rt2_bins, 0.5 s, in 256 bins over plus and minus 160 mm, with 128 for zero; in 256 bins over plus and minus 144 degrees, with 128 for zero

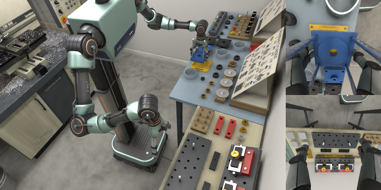R 440 -362 1097, 11 2 -99, 0 100 2, 126, tips 0 -75 146, 12 74 147, -12 74 147. L 423 456 931, -1 0 -100, -99 11 1, 93, tips 0 55 146, 12 -55 147, -12 -55 147. Base. Camera 642 -730 1866, -37 56 -74, 90 40 -15

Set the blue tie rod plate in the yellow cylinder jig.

0 126 128 129 128 128 128 0 128 128 128 128 128 128 128 128 128 126 129 129 128 128 128 97 128 128 128 128 128 128 128 128 128 145 125 129
